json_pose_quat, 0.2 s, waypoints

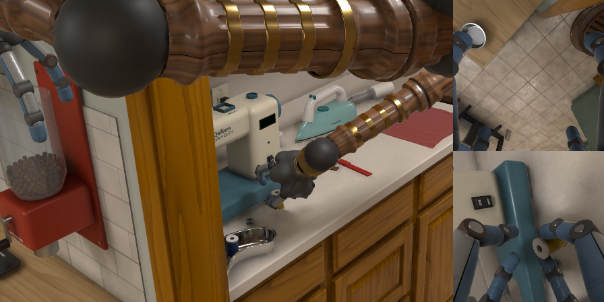R 784 -142 90, 74 -20 -64, -26 80 -55, 48, tips 0 -33 179, 34 0 179, 0 35 180, -33 0 179. L 610 628 608, 0 0 -100, 0 -100 0, 195, tips 0 110 179, 110 0 179, 0 -110 179, -110 0 179. Camera -307 1001 953, 67 -60 -43, -69 -72 -8
{"right": {"position": [0.784, -0.142, 0.090], "rotation": [0.366, -0.237, 0.874, -0.214], "gripper": 0.048, "thumb": [0.000, -0.033, 0.179], "index": [0.034, 0.000, 0.179], "middle": [0.000, 0.035, 0.180], "ring": [-0.033, 0.000, 0.179]}, "left": {"position": [0.610, 0.628, 0.608], "rotation": [0.001, 1.000, 0.001, -0.001], "gripper": 0.195, "thumb": [0.000, 0.110, 0.179], "index": [0.110, 0.000, 0.179], "middle": [0.000, -0.110, 0.179], "ring": [-0.110, 0.000, 0.179]}}

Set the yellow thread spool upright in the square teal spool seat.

{"right": {"position": [0.785, -0.142, 0.129], "rotation": [0.365, -0.236, 0.874, -0.215], "gripper": 0.047, "index": [0.032, 0.001, 0.179], "middle": [0.001, 0.033, 0.180]}, "left": {"rotation": [0.000, 1.000, 0.001, -0.001]}}
